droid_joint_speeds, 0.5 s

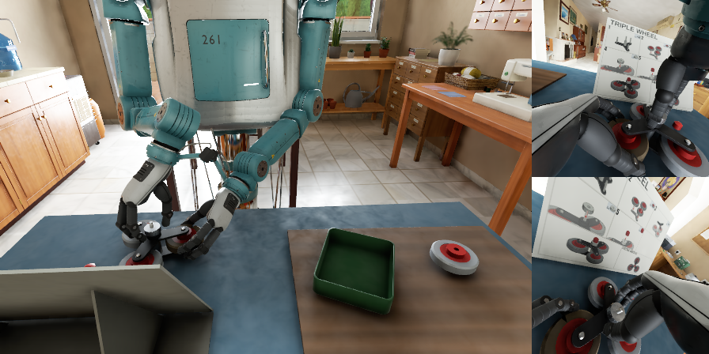R joints 11 6 -30 102 -28 -97 75, 419 -185 71, 1 1 -100, 64 -77 0, 39, tips 15 20 124, 24 74 125, 6 74 126. L joints 9 -3 -42 71 -4 -14 73, 410 -125 28, 10 -82 -57, -99 -12 0, 73, tips 15 1 126, 24 -86 125, 6 -88 125. Torso joints 415. Base. Camera 904 -17 437, -87 12 -48, 14 99 -1

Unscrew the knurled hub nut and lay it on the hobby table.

[0.00, 0.02, 0.00, 0.02, 0.03, 0.02, -0.04, 0.78, 0.000, 0.011, 0.000, 0.000, -0.014, 0.000, 0.000, -0.017, 0.000, 0.00, 0.00, 0.00, 0.00, 0.00, 0.00, 0.00, 0.39, 0.003, 0.000, -0.002, 0.000, 0.000, 0.000, 0.000, 0.000, 0.000, 0.000, 0.000, 0.000, 0.000]
